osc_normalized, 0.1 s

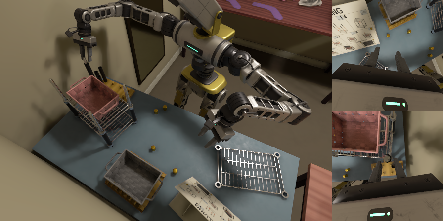R 488 -430 325, 39 15 -91, 38 -92 1, 33. L 417 334 329, 38 -17 -91, -43 -91 -1, 44. Base. Camera 733 463 986, -38 -42 -82, -71 70 -2

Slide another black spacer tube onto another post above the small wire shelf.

[-0.035, -0.031, 0.022, -0.011, 0.020, -0.117, 0.40, 0.000, 0.000, 0.000, 0.000, 0.000, 0.000, 0.20, 0.000, 0.000, 0.000]
